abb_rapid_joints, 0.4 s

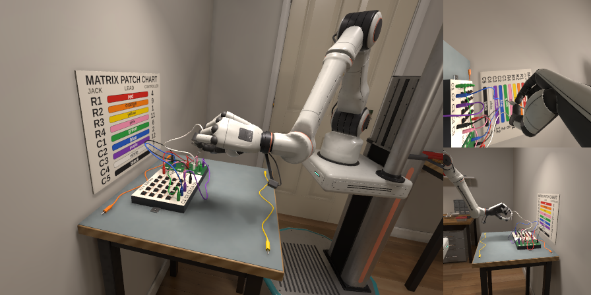R joints -45 29 120 82 -86 -50, 657 261 194, 73 -56 -38, 67 53 52, 0, tips 25 53 154, 26 76 156, 9 64 89, -15 61 80, -31 59 72. Torso joints 516. Base. Camera 587 861 413, 0 -94 -34, -100 -3 9
MoveAbsJ [-45.2,28.6,120.3,81.6,-85.6,-50.5], vmax, fine, tool0;
g_MoveTo 0.0;
Set_thumb [24.9,52.8,153.8];
Set_index [26.3,76.5,156.0];
Set_middle [9.4,63.9,88.7];
Set_ring [-14.7,60.7,79.5];
Set_little [-31.2,59.5,71.8];
Set_torso [516.2];
Set_base [0.0,0.0,0.0];

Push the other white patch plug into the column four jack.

MoveAbsJ [-46.7,38.4,97.0,111.3,-91.3,-78.2], vmax, fine, tool0;
Set_thumb [27.9,74.5,141.9];
Set_index [31.3,54.7,141.0];
Set_middle [9.4,64.0,88.7];
Set_ring [-14.2,60.4,79.2];
Set_little [-30.2,58.8,72.5];
Set_base [-0.2,-0.1,0.0];
